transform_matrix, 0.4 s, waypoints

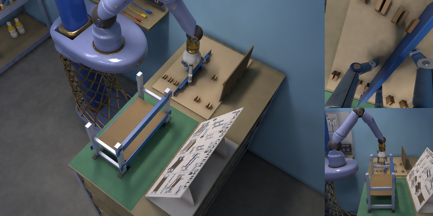R 447 153 26, 0 1 -100, 100 1 0, 84, tips 0 -8 147, 62 36 147, -61 36 146. Base. Camera 938 -775 1259, -32 45 -83, 81 59 1
matrix: -0.007 1.000 0.005 0.447 1.000 0.007 0.007 0.153 0.007 0.005 -1.000 0.026; gripper: 0.084; thumb: 0.000 -0.008 0.147; index: 0.062 0.036 0.147; middle: -0.061 0.036 0.146
base: 0.000 0.000 0.000

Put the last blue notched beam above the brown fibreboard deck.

matrix: -0.007 1.000 0.004 0.447 1.000 0.007 0.007 0.153 0.007 0.004 -1.000 0.026; gripper: 0.087; thumb: 0.000 0.016 0.128; index: 0.062 0.034 0.146; middle: -0.061 0.033 0.148
